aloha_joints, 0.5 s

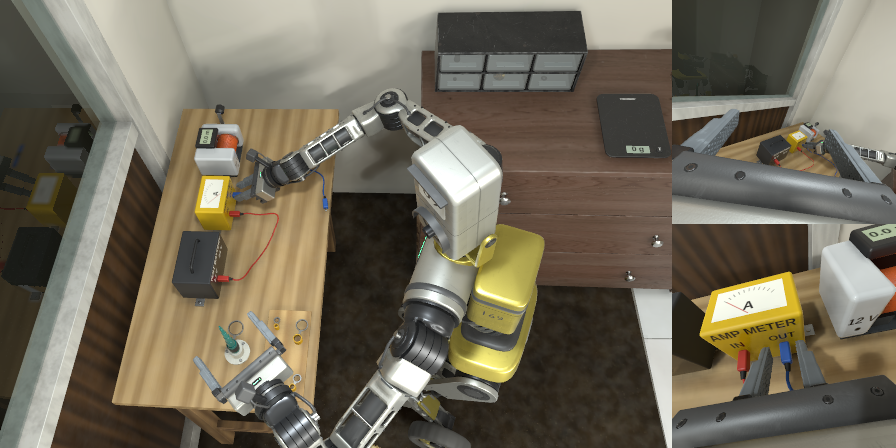R joints 80 31 -97 80 -141 36 58, 666 -106 66, 76 26 -59, 32 -95 0, 31. L joints 33 56 46 120 -85 88 6, 359 377 453, 87 -48 -7, -47 -88 10, 110. Torso joints 352. Base. Camera -36 609 1503, 25 -43 -87, -92 -37 -8
[0.573, 0.969, 0.797, 2.093, -1.479, 1.542, 0.113, 1.00, 1.401, 0.548, -1.694, 1.388, -2.459, 0.621, 1.016, 0.28, 0.352, 0.000, 0.000, 0.000]

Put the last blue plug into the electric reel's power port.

[0.573, 0.969, 0.797, 2.092, -1.479, 1.543, 0.112, 1.00, 1.603, 0.778, -1.895, 1.593, -1.824, 0.374, 0.330, 0.38, 0.352, 0.000, 0.000, 0.000]
